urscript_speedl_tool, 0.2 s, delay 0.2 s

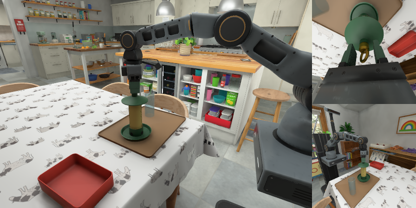R -90 214 654, 0 100 0, 22 0 -98, 46. Camera 444, 0 40 92, 100 -1 0

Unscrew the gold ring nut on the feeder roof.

speedl(in_tool([0.000, 0.000, 0.000, 0.00, 0.01, 2.12]), a=5)
rq_move(130)
